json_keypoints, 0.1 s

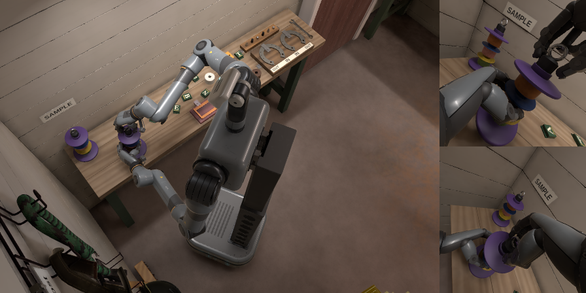R 534 -10 197, 0 1 -100, 96 27 0, 41, tips 17 18 124, 26 75 125, 6 76 124, -13 40 67. L 534 -3 83, 23 -91 -33, -97 -25 -1, 48, tips 17 -14 123, 26 -78 125, 6 -79 125, -16 -88 121. Base. Camera -87 600 1685, 13 -42 -90, -93 -37 4
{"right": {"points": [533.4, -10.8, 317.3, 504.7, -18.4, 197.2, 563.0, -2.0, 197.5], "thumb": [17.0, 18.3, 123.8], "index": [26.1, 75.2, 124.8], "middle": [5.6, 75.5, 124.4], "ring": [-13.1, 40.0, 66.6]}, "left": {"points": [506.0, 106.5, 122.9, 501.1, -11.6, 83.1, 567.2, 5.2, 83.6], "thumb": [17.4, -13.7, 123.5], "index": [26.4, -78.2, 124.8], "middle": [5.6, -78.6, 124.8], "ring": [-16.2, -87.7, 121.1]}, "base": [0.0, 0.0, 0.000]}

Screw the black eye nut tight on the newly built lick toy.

{"right": {"points": [535.8, -10.5, 316.6, 508.1, -21.0, 196.5, 564.1, 1.3, 196.7], "thumb": [16.9, 18.0, 123.7], "index": [26.6, 75.4, 124.7], "middle": [5.6, 75.8, 124.8], "ring": [-13.1, 40.0, 66.8]}, "left": {"points": [506.0, 107.4, 117.5, 508.4, -8.7, 77.2, 559.9, 4.6, 77.2], "thumb": [20.0, -55.6, 110.5], "index": [25.4, -53.2, 118.8], "middle": [5.6, -62.9, 120.5], "ring": [-19.3, -82.9, 121.1]}}
